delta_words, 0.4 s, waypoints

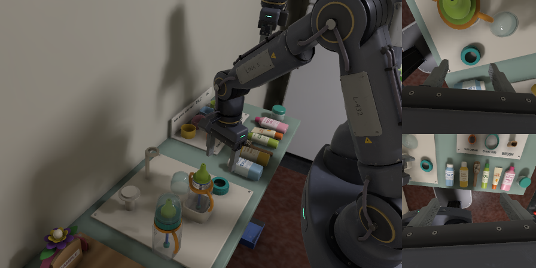R 207 316 919, 0 100 0, 28 0 96, 110. L 104 552 706, 0 100 0, -68 0 73, 73. Camera 676, 5 56 83, 100 -9 0

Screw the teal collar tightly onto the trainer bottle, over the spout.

R right 0 tipaway 0 L right 12 down 77 away 18 ccw 19
